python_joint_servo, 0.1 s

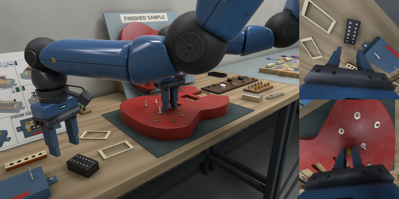R joints -34 23 71 0 -94 56, 492 61 62, 0 0 -100, 38 93 0, 21. L joints 24 24 68 0 -93 -9, 541 417 59, 0 0 -100, -24 97 0, 48. Torso joints 805. Base. Camera 58 587 340, 67 -66 -35, -72 -70 -5
right.servo_j([-0.591, 0.402, 1.243, -0.002, -1.644, 0.977])
right.gripper.move(0.021)
left.servo_j([0.411, 0.427, 1.195, 0.001, -1.624, -0.165])
left.gripper.move(0.048)
torso.move(0.805)
base.move(0.000, 0.000, 0.000)

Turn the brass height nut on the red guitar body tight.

right.servo_j([-0.590, 0.399, 1.247, 0.000, -1.649, 1.464])
right.gripper.move(0.015)
left.servo_j([0.411, 0.426, 1.199, 0.000, -1.625, -0.165])
